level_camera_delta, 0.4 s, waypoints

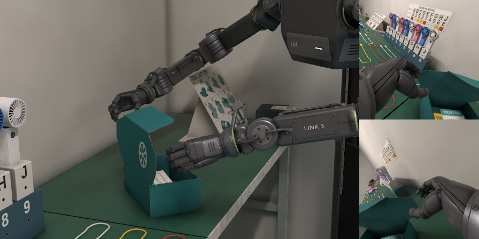R -160 375 1606, 1 41 -91, -99 -9 -5, 38, tips 13 14 104, 18 64 105, 3 65 105, -10 65 102, -23 67 91. L -7 386 1247, -59 43 69, 77 4 64, 36, tips 13 -15 105, 18 -64 105, 4 -63 105, -10 -64 102, -23 -66 92. Base. Camera 1369, 0 24 97, 100 1 0

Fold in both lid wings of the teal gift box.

R461514488488510489499t500500500i500500500m500500500r500500500l500500500 L463500464513489507500t500500500i500501500m501500500r500500500l500500500 B500500500
